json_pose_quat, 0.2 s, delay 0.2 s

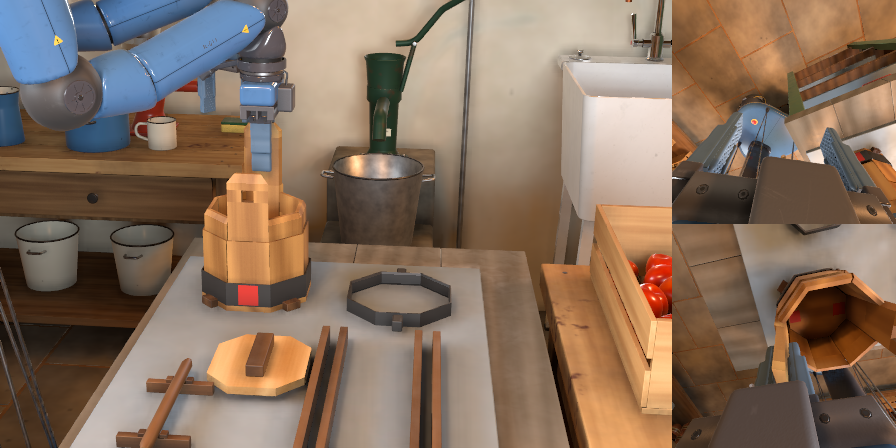R 479 -124 191, 0 1 -100, -57 -82 -1, 13. L 545 157 203, 0 0 -100, 34 -94 0, 94. Base. Camera -122 -1425 603, 46 82 -34, 88 -48 1
{"right": {"position": [0.479, -0.124, 0.191], "rotation": [0.005, -0.955, 0.297, 0.002], "gripper": 0.013}, "left": {"position": [0.545, 0.157, 0.203], "rotation": [0.000, -0.985, -0.174, 0.002], "gripper": 0.094}, "base": [0.000, 0.000, 0.000]}

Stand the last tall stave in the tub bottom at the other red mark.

{"right": {"position": [0.479, -0.125, 0.168], "rotation": [0.003, -0.955, 0.296, 0.001], "gripper": 0.000}}
